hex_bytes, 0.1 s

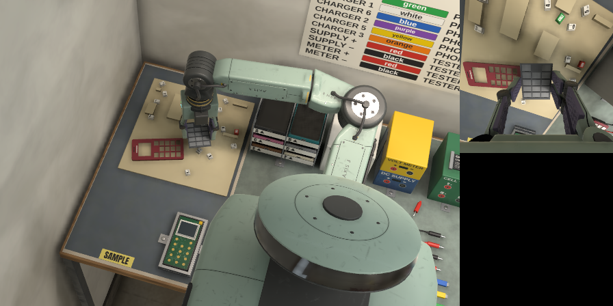R 1 1455 925, 0 100 1, 99 0 14, 55. Base. Camera 1525, 5 86 51, 100 -5 0

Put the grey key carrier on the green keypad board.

74F7A48017FC7FD5E993F800800800
